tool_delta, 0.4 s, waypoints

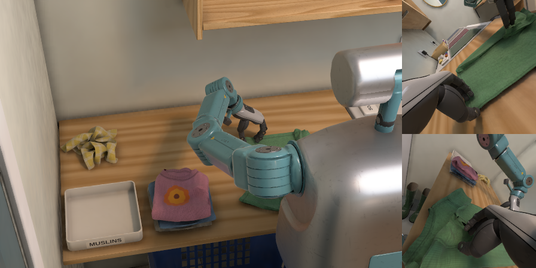R 354 1190 1214, 0 100 -1, -94 0 33, 27, tips 15 26 124, 21 68 125, 4 68 125. L 169 1212 1431, 0 100 -1, -97 0 -24, 27, tips 15 -26 125, 21 -68 125, 4 -68 125. Base. Camera 1234, 1 64 77, 100 -1 0

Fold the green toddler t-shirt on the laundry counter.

R501526508500500500501t500500500i500500500m499500500 L500500509500500500501t500500500i500500500m500499500 B500500500
